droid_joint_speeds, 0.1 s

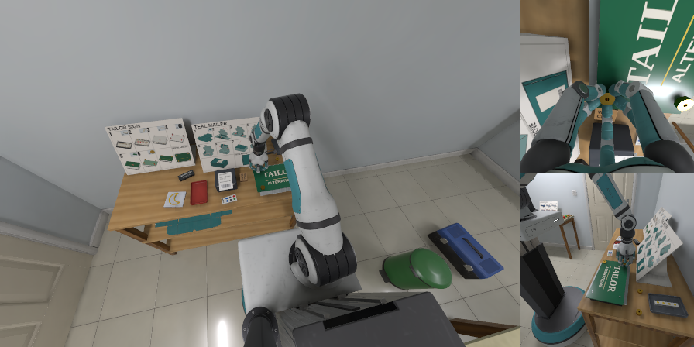R joints -6 52 93 0 35 -125, 625 57 869, 0 0 -100, -66 75 0, 21, tips 0 -17 147, 17 -5 146, 11 15 147, -12 15 147, -18 -6 146. Torso joints 778. Base. Head -11 55. Camera 14 173 1713, 56 -11 -82, -20 -98 0

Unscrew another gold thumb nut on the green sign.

[0.01, 0.02, -0.04, 0.03, 0.06, -1.88, 0.97, 0.000, 0.000, 0.000, 0.000, 0.000, 0.000, 0.000, 0.000, 0.000, 0.000, 0.000, 0.000, 0.000, 0.000, 0.000, 0.000, 0.000, 0.000, 0.00, 0.00, 0.00]
